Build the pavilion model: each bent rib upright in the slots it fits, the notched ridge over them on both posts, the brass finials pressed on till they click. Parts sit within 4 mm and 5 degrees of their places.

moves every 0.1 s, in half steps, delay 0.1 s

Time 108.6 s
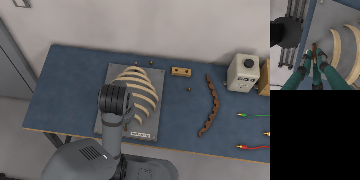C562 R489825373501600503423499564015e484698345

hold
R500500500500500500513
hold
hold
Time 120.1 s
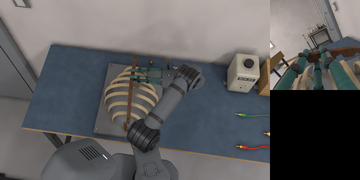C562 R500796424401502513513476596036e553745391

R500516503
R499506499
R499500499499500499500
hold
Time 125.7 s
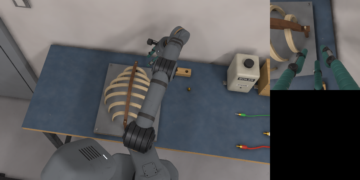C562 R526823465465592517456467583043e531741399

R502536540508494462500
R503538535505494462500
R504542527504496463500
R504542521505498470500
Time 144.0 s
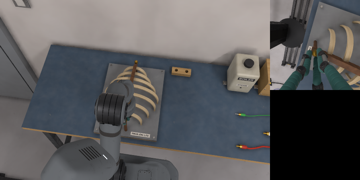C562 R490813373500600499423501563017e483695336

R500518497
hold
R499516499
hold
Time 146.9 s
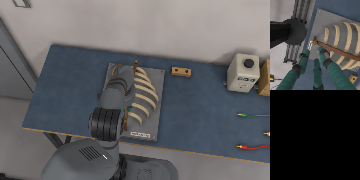C562 R490785373500600499423500563030e481688321

R500500500
hold
hold
hold
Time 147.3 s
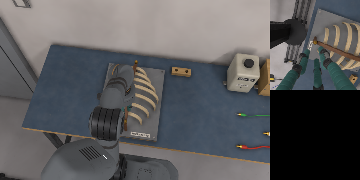C562 R490785373500600499423501563030e481688321

hold
hold
hold
hold
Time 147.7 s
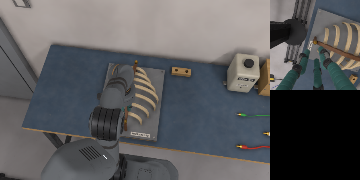C562 R490785374500600499423501563030e481688321

done
